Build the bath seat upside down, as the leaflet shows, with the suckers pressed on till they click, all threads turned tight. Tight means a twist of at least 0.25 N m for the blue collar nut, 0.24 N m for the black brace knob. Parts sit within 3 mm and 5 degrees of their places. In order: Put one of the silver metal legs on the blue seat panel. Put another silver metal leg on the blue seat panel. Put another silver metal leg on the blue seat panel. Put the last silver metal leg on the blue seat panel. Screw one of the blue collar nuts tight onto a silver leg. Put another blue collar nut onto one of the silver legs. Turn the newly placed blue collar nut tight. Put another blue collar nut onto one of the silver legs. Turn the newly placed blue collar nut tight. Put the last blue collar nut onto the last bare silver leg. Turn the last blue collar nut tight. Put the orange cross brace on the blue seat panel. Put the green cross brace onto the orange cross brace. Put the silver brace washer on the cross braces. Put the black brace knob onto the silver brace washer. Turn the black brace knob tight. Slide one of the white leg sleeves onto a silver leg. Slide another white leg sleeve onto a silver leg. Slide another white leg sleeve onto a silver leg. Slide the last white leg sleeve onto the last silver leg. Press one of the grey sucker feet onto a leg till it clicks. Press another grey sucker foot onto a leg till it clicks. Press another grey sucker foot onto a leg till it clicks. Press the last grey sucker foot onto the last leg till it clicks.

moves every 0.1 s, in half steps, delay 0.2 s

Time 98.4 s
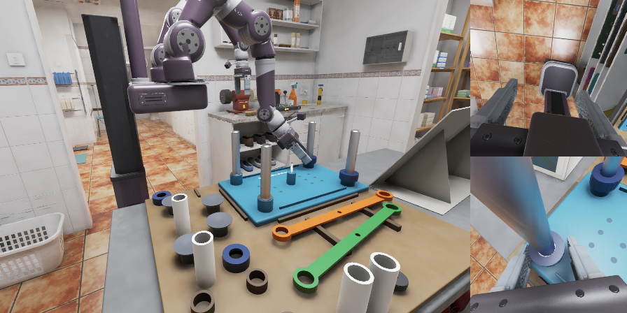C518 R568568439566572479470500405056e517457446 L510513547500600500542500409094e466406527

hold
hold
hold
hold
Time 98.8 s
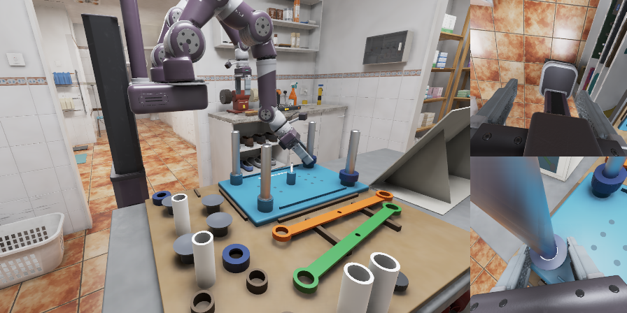C518 R569568440566572479469500405056e517458447 L511513546500600500542500409094e466406527

R500498500
hold
hold
hold
R498498501500500500460
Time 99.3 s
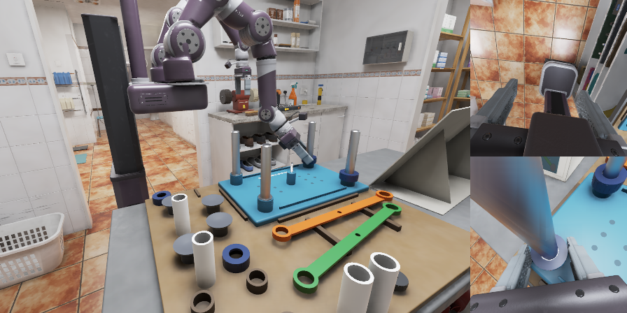C518 R569568440566572479469500405056e517458447 L510513546500600500542500409094e466406527

R498498501500500500460
R497498499500500500460
R498498501500500500490
R498498501500502500490
R498498501500506500490
R498498501500510500500
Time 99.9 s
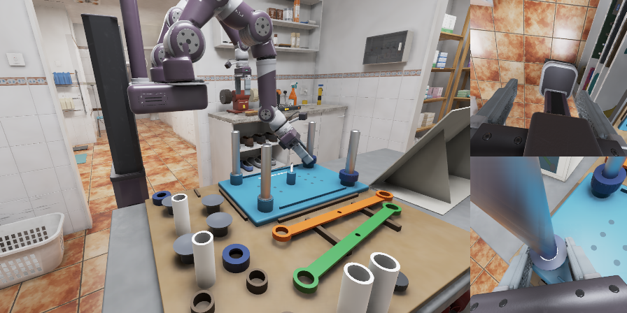C518 R569568440566572478469500405051e517458447 L510513546500600500542500409094e466406527

R498498501500512500500
R498498501500510500500
R498498501500508500500
hold
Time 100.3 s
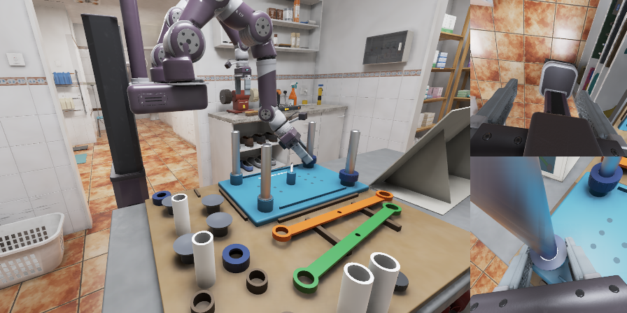C518 R569568440565572476465500406051e518458448 L510513546500600500542500409094e466406527

hold
R498498501500500500500
hold
hold
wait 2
